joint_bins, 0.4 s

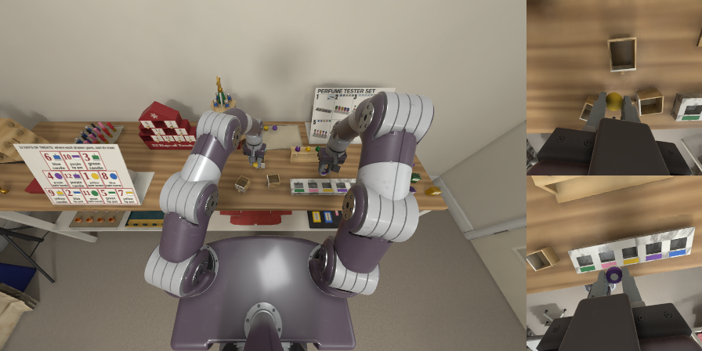R joints 11 26 19 98 0 36 -11, 450 -269 157, 0 -1 -100, 0 -100 1, 28. L joints -18 49 14 71 0 46 4, 531 37 102, -1 0 -100, -24 -97 0, 29. Torso joints 725. Base. Head 0 57. Camera 13 0 788, 54 0 -84, 0 -100 0

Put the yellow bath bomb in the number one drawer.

128 128 128 128 128 128 128 0 94 124 132 134 114 128 216 0 128 128 128 128 128 128
